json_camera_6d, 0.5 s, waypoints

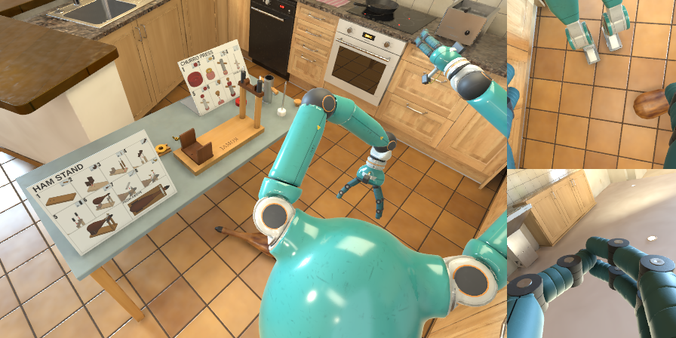R 524 -405 866, -23 -81 54, -90 -3 -43, 0, tips 0 -4 145, 12 4 146, -12 4 146. L 376 125 1006, -22 91 36, -76 -39 51, 126, tips 0 75 146, 12 -74 147, -12 -73 147. Base. Camera 1788, 5 -66 -75
{"right": {"position": [0.524, -0.405, 0.866], "rotation": [-0.370, 0.586, 0.721, -0.900, -0.034, -0.435], "gripper": 0.000, "thumb": [0.000, -0.004, 0.145], "index": [0.012, 0.004, 0.146], "middle": [-0.012, 0.004, 0.146]}, "left": {"position": [0.376, 0.125, 1.006], "rotation": [-0.607, 0.163, -0.778, -0.764, -0.390, 0.514], "gripper": 0.126, "thumb": [0.000, 0.075, 0.146], "index": [0.012, -0.074, 0.147], "middle": [-0.012, -0.073, 0.147]}, "base": [0.000, 0.000, 0.000]}

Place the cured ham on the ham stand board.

{"right": {"position": [0.523, -0.406, 0.867], "rotation": [-0.370, 0.587, 0.720, -0.900, -0.035, -0.434], "gripper": 0.000, "thumb": [0.000, -0.003, 0.143], "index": [0.012, 0.002, 0.146], "middle": [-0.012, 0.004, 0.146]}, "left": {"position": [0.376, 0.125, 1.007], "rotation": [-0.607, 0.163, -0.778, -0.764, -0.388, 0.515], "gripper": 0.126, "thumb": [0.000, 0.074, 0.146], "index": [0.012, -0.074, 0.147], "middle": [-0.012, -0.074, 0.147]}, "base": [-0.002, -0.001, -0.009]}
